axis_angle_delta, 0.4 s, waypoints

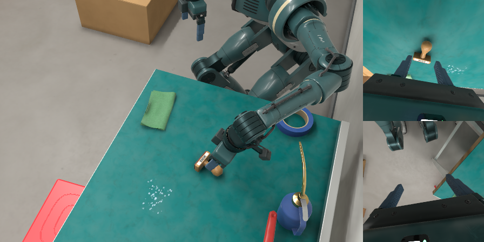R 348 53 127, 0 0 -100, 0 100 0, 110. L 490 523 75, 19 -29 -94, 84 54 0, 58. Camera 809 1017 1014, -24 -55 -80, -92 40 0

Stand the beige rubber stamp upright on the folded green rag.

right position: 0.0 0.0 0.0
left position: -0.5 1.2 -5.2; rotation: 0.06 -0.11 -0.99 3.8
